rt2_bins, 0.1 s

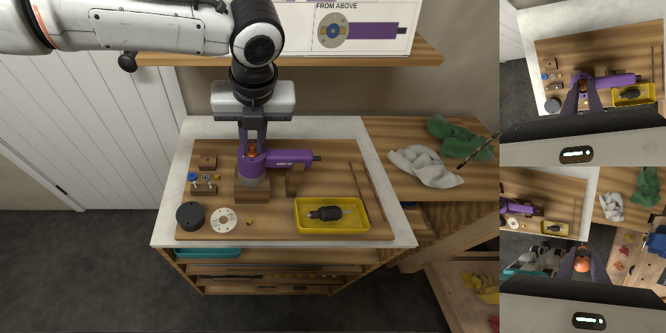R 403 -373 391, 0 0 -100, 0 -100 0, 33. L 487 -5 197, 21 0 -98, 0 -100 0, 19. Base. Head 0 52. Camera 145 0 561, 62 0 -79, 0 -100 0

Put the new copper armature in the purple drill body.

0 128 128 128 128 128 128 255 128 128 128 128 128 128 188 128 128 128 128 128
